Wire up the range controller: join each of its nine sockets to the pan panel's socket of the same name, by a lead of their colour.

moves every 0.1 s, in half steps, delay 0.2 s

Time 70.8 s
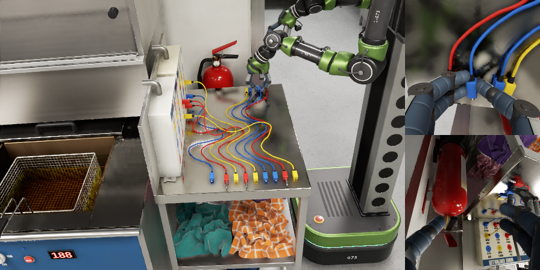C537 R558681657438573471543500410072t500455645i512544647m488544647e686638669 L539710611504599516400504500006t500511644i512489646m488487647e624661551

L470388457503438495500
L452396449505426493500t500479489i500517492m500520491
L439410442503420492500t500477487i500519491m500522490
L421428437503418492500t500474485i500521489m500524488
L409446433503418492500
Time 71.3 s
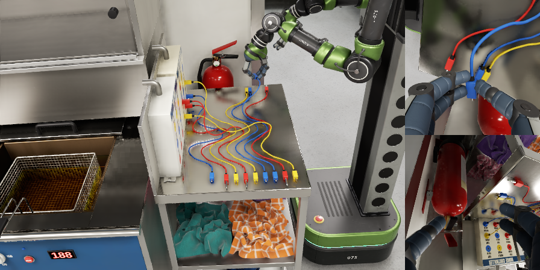C537 R558681656438573471543500410072t500455645i512544647m488544647e686638669 L533689603500598519406507465006t500511644i512489646m488487647e616660555

L400466434503418492500
L394482433505420493500t500477488i500519491m500522490
L389496437505420493500t500480489i500517492m500520491
L388506439503420495500t500481491i500516493m500519492
L385514444503422495500
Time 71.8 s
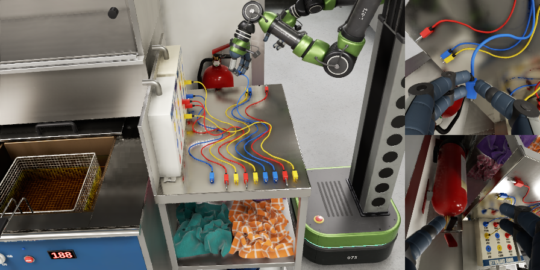C537 R558681657438573471543500410072t500455645i512544647m488544647e686638669 L516680592495598521436513424005t500510644i512489646m488487647e602657561

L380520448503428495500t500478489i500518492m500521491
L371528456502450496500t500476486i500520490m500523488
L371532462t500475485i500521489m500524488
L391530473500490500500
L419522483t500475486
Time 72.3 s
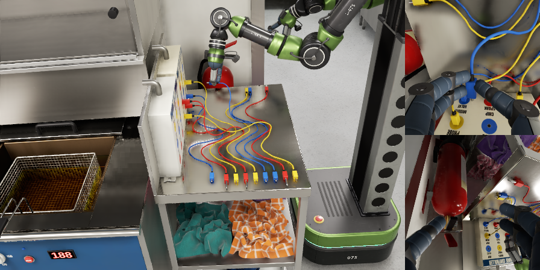C537 R558681657438573471543500410072t500455645i512544647m488544647e686638669 L492684582490598520482517403006t500510644i512489646m488487647e581649563

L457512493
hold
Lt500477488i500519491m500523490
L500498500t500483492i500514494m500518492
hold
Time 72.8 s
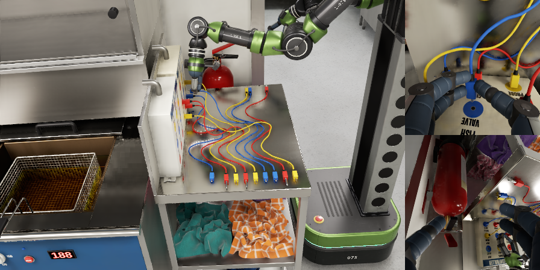C537 R558681657438573471543500410072t500455645i512544647m488544647e686638669 L476688578489598519486518403005t500510643i512489646m488487647e568640564

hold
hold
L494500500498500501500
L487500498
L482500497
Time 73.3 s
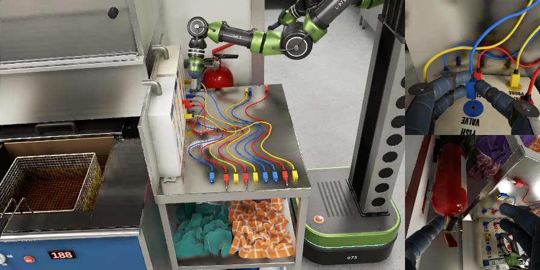C537 R558681657438573471543500410072t500455645i512544647m488544647e686638669 L475688578489598519486517403005t500510644i512489646m488487647e568640564

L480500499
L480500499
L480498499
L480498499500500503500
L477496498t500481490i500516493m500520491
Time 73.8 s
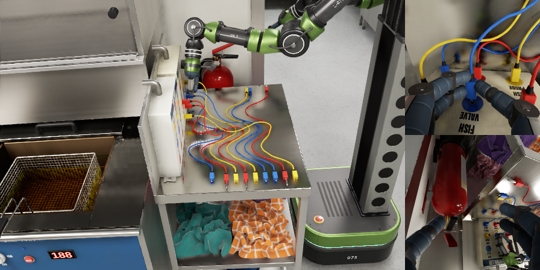C537 R558681657438573471543500410072t500455645i512544647m488544647e686638669 L472689578489598518486517402005t500510644i512489646m488487647e565637565

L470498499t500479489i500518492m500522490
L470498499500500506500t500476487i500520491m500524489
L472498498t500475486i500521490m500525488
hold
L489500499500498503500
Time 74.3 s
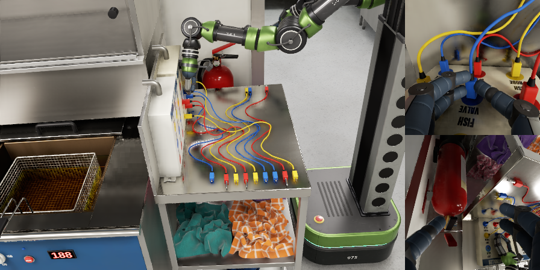C537 R559681656438573471543500410072t500455645i512544647m488544647e686638669 L469688578488598518486516402005t500510643i512489646m488487647e561634565

L497500500500498500500
hold
L497500500
hold
hold
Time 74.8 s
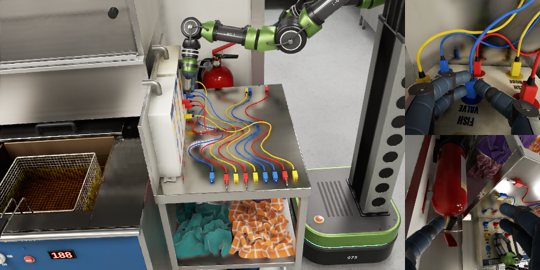C537 R558681656438573471543500410072t500455645i512544647m488544647e685638669 L469688578488598518486516402005t500510643i512489646m488486647e562635565

hold
L500500500
L506500500
hold
hold
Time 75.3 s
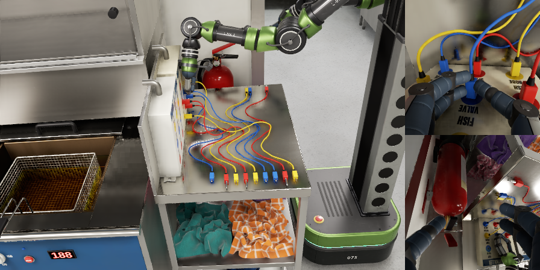C537 R558681657438573471543500410072t500455645i512544647m488544647e685638669 L469688578488598518486516402005t500510643i512489646m488486647e562635565

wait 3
Lt500476486
Lt500483491i500514493m500518491
Lt500497498i500502498m500506496
Lt500507502i500494501m500497499
Lt500508502i500493501m500496499
Lt500508502i500493501m500496500
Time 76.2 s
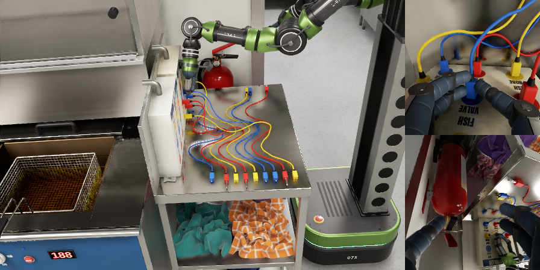C537 R558681657438573471543500410072t500455645i512544647m488544647e686638669 L470688578488598518486516402006t500511644i512489645m488486647e563636565

L504494499i500496501m500498500
L510476499t500501500i500499500
L524458503500504500500
L559446515500522503500
L594446529498542504500
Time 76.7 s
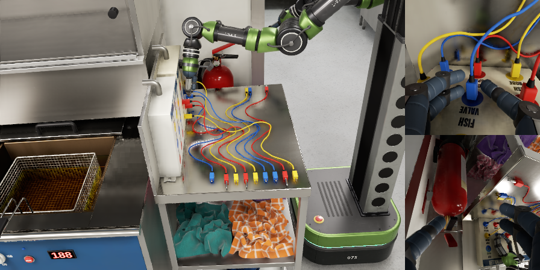C537 R558681657438573471543500410072t500455645i512544647m488544647e686638669 L470688578488598518486516402020t500519646i512482647m488482646e563636565

L625460542497562505500
L638476552497574505500
L644492558495580504500
L642500559495580504500
L639506562495580504500
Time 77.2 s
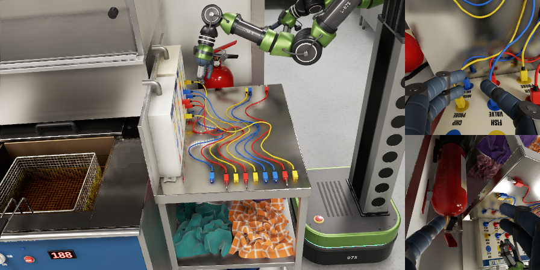C537 R558681657438573471543500410072t500455645i512544647m488544647e686638669 L488679584490598520459514410020t500519645i512482646m488482646e579648564

L639512562495580507500
L640518563497582505500
L640524563497582505500
L638530563497582505500
L632542563497580505500
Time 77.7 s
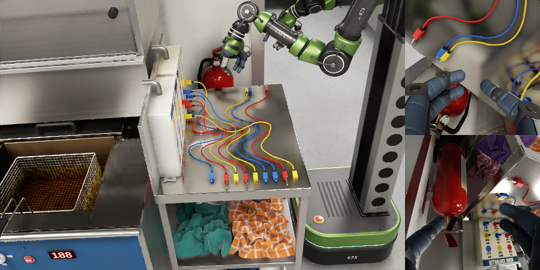C537 R558681657438573471543500410072t500455645i512544647m488544647e685638669 L516680596498598519417509445020t500519645i512482646m488482646e603658560

L622560558497578505500
L610576553498570504500
L583582537500550503500
L552576523
L525554510
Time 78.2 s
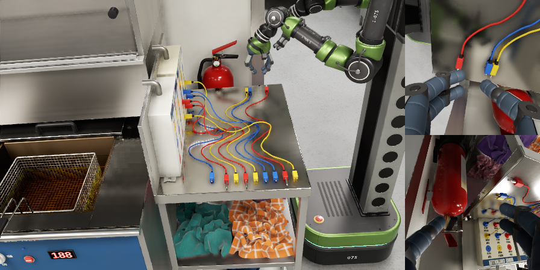C537 R558681657438573471543500410072t500455645i512544647m488544647e685638669 L542690608504599516400504497020t500519645i512482646m488482646e623661552

hold
L503510500
hold
hold
L500522500
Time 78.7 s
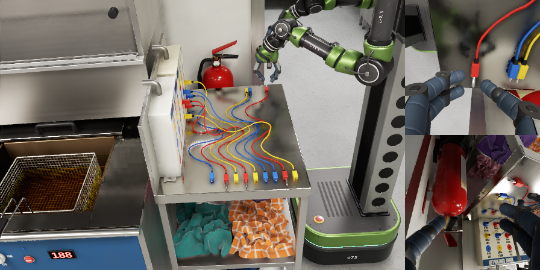C537 R558681656438573471543500410072t500455645i512544647m488544647e685638669 L548700611505599515400504509020t500519645i512482646m488482646e628661547

L497544500498500501500
L497560500
L497560500
L500548500
L502536499
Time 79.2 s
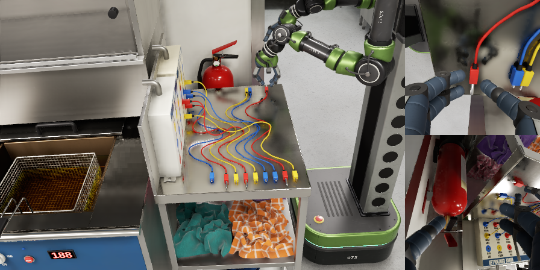C537 R558681656438573471543500410072t500455645i512544647m488544647e686638669 L548706612505599515400503509020t500519645i512482646m488482646e629661547

L502522499
hold
hold
hold
hold
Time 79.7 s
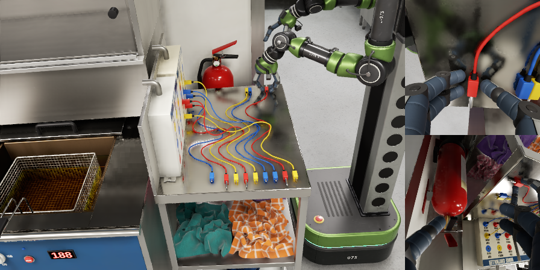C537 R558681656438573471543500410072t500455645i512544647m488544647e685638669 L548712612505599515400503509020t500519645i512482646m488482646e629661547

Lt500495500i500504500m500504500
hold
Lt500495500i500504500m500504500
Lt500495500i500504500m500505500
Lt500499500i500504500m500502500
Li500505500m500499500
L500500500t500489495i500507497m500508496
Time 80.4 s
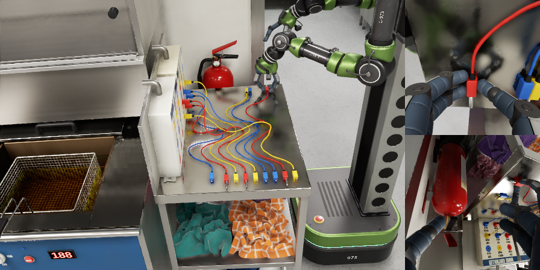C537 R558681656438573471543500410072t500455645i512544647m488544647e685638669 L548712612505599515400503509011t500514646i512486646m488486647e629661547

Lt500478489i500514494m500517493
Lt500471483i500520489m500523489
Lt500478488i500516492m500518492
Lt500482491i500514494m500516494
hold
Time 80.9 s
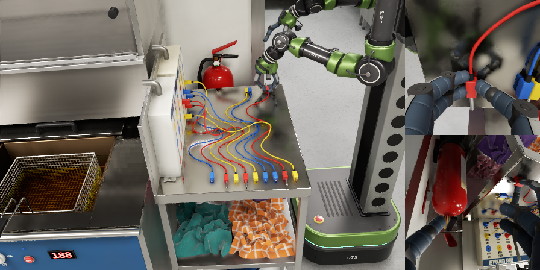C537 R558681656438573471543500410072t500455645i512544647m488544647e686638669 L548712612505599515400503509006t500511644i512488646m488487646e629661547

L500492497
L500478494
L499452487500498500500
L497420479502492499500
L491394468503476497500
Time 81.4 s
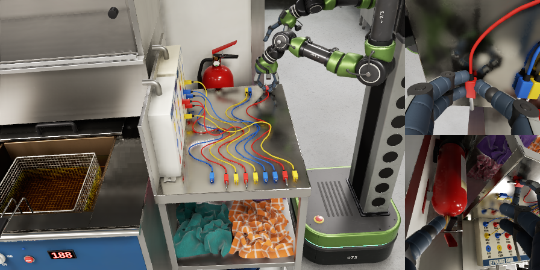C537 R558681657438573471543500410072t500455645i512544647m488544647e685638669 L548711611505599515400503509006t500510644i512488646m488486647e629661547

L484376458503454495500
L472370447503436495500t500481490i500515493m500518492
L462374438502424493500t500479489i500517492m500520491
L448384429503420492500t500476487i500519491m500522490
L434396422503418492500t500475486i500520490m500523489
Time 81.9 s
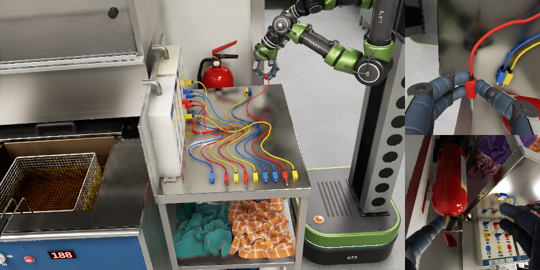C537 R558681656438573471543500410072t500455645i512544647m488544647e686638669 L545692605503598518401505489006t500510644i512488646m488486647e627661548

L419414414503418492500
L407432409503418492500
L399450405503418492500
L391466406502418493500
L387480407503418495500
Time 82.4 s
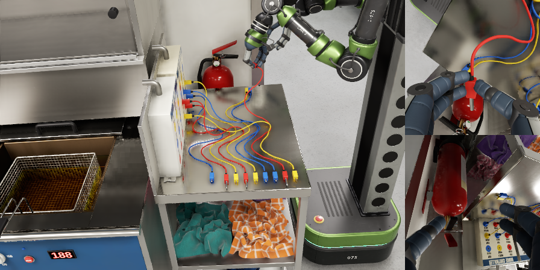C537 R558681657438573471543500410072t500455645i512544647m488544647e686638669 L532672590498598521422511439006t500510644i512488646m488486647e613660556

L384490410503420497500
L377498414503426497500
L368506416502438496500
L362512424500456494500
L362518437500474497500
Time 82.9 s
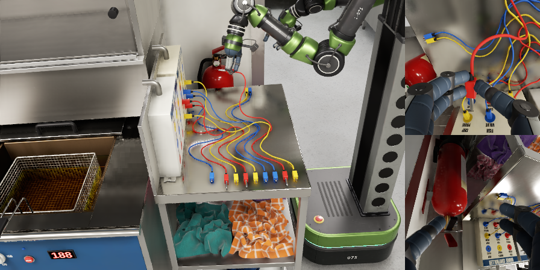C537 R558681657438573471543500410072t500455645i512544647m488544647e686638669 L508668572490597521467516407006t500510644i512488646m488486647e592654558

L381518455
L411514474
L444508488
hold
hold
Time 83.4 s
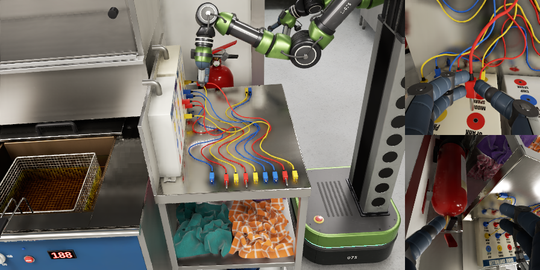C537 R558681656438573471543500410072t500455645i512544647m488544647e686638669 L482671560489598519487518402006t500510644i512488646m488486647e571644557

hold
hold
hold
hold
hold
hold
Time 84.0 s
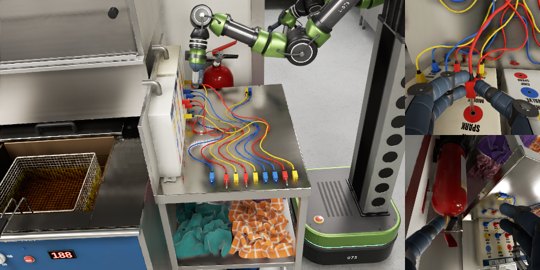C537 R558681656438573471543500410072t500455645i512544647m488544647e686638669 L479672560488598519486517402006t500510644i512488646m488486647e569642557

L506498500
hold
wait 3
L499498498499500496500
L495498497499500493500
L489498496
